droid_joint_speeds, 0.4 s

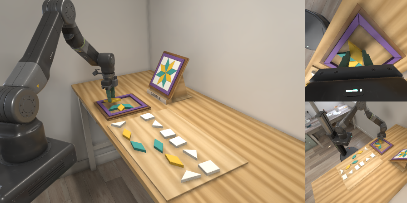R joints -10 59 68 0 52 93, 662 42 60, 0 0 -100, 99 14 0, 37. Torso joints 502. Base. Camera -387 -709 584, 83 39 -40, 41 -91 -4

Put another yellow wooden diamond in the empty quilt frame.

[0.00, 0.04, -0.02, 0.02, -0.02, -0.02, 1.00, 0.000, 0.000, 0.000, 0.000]
